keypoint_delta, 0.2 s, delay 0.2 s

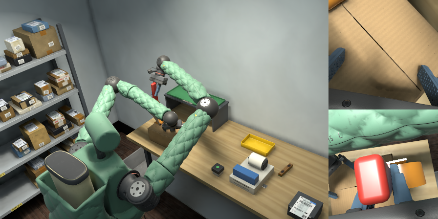R -183 967 1691, -39 84 -39, -76 -5 65, 22. L -78 1185 1582, 5 81 58, 100 0 -8, 110. Base. Camera 1305, -7 54 84, 99 12 0

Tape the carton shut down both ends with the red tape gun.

R500502500483499515516500487 L484493496473504487549504497 B500500500
